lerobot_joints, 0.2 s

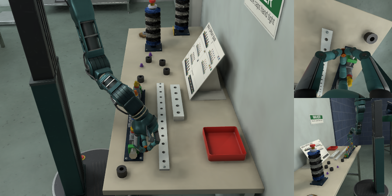R joints 74 23 78 30 -73 131, 263 -444 97, 0 -1 -100, -90 44 -1, 10, tips 0 -12 152, 12 7 152, -12 7 152. Torso joints 779. Base. Camera 138 -1230 895, 14 80 -58, 98 -20 -3
{"j1.pos": 73.8, "j2.pos": 22.7, "j3.pos": 78.3, "j4.pos": 29.6, "j5.pos": -73.4, "j6.pos": 130.9, "grip.pos": 7, "thumb_x.pos": 0.0, "thumb_y.pos": -11.7, "thumb_z.pos": 151.7, "index_x.pos": 11.8, "index_y.pos": 6.8, "index_z.pos": 152.3, "middle_x.pos": -12.4, "middle_y.pos": 7.2, "middle_z.pos": 152.2, "t1.pos": 778.7, "forward.pos": 0.0, "left.pos": 0.0, "turn_left.pos": 0.0}

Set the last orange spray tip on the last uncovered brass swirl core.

{"j1.pos": 71.0, "j2.pos": 14.8, "j3.pos": 96.5, "j4.pos": 27.2, "j5.pos": -81.6, "j6.pos": 138.5, "grip.pos": 0, "thumb_x.pos": 0.0, "thumb_y.pos": -2.6, "thumb_z.pos": 147.3, "index_x.pos": -0.7, "index_y.pos": -0.4, "index_z.pos": 145.0, "middle_x.pos": 0.1, "middle_y.pos": 0.0, "middle_z.pos": 144.9, "t1.pos": 778.7, "forward.pos": 0.1, "left.pos": 0.0, "turn_left.pos": 0.0}
